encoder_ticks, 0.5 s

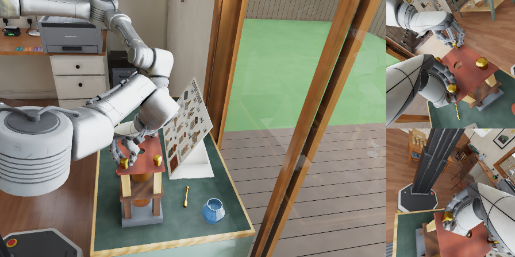R joints 68 57 -73 107 119 -75 -85, 510 -178 286, 0 -1 -100, -77 63 -1, 18, tips 16 32 134, 27 67 136, 6 66 135, -11 43 65. L joints 77 36 -80 95 102 -47 -35, 608 -35 287, 1 1 -100, 16 99 1, 18, tips 16 -32 134, 27 -66 135, 7 -67 135, -11 -44 64. Torso joints 923. Base. Camera 518 -844 866, 23 79 -57, 97 -21 9
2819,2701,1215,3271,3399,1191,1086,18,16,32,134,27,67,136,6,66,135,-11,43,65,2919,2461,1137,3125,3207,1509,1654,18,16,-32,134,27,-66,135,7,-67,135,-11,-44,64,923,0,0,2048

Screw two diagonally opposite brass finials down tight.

2772,2851,1149,3466,3126,1594,1713,3,19,59,125,24,53,131,6,56,130,-11,45,61,2938,2271,1235,2794,3378,1047,978,3,18,-56,125,24,-53,131,6,-55,130,-11,-46,61,924,0,0,2048
